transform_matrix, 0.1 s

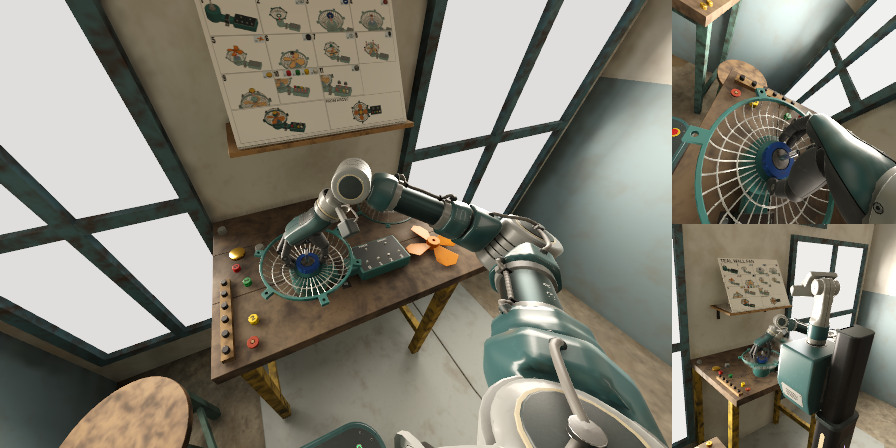R 412 -83 92, -1 -1 -100, 28 96 -1, 56, tips 14 11 124, 24 82 125, 6 82 125, -10 42 58, -22 41 52. Base. Head -21 43. Camera 69 -33 499, 71 -26 -66, -36 -93 -2
matrix: -0.961 0.276 -0.007 0.412 0.276 0.961 -0.006 -0.083 0.005 -0.008 -1.000 0.092; gripper: 0.056; thumb: 0.014 0.011 0.124; index: 0.024 0.082 0.125; middle: 0.006 0.082 0.125; ring: -0.010 0.042 0.058; little: -0.022 0.041 0.052
base: 0.000 0.000 0.000
head: -0.364 0.759

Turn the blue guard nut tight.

matrix: -0.972 -0.233 -0.007 0.412 -0.233 0.972 -0.005 -0.082 0.008 -0.003 -1.000 0.094; gripper: 0.058; thumb: 0.015 0.010 0.124; index: 0.024 0.083 0.125; middle: 0.006 0.084 0.125; ring: -0.010 0.040 0.063; little: -0.021 0.040 0.057
